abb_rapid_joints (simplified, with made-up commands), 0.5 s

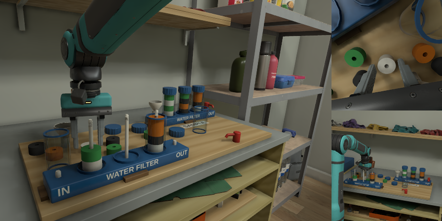R joints 3 1 111 0 68 17, 643 -31 45, 0 0 -100, 34 94 0, 47. Camera 144 185 267, 70 -67 -25, -68 -73 5
MoveAbsJ [3.1,0.9,111.0,0.1,68.0,17.1], v10, fine, tool0;
g_MoveTo 46.8;

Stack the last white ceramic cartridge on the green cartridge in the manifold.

MoveAbsJ [3.1,1.1,111.5,0.1,67.3,17.1], v20, fine, tool0;
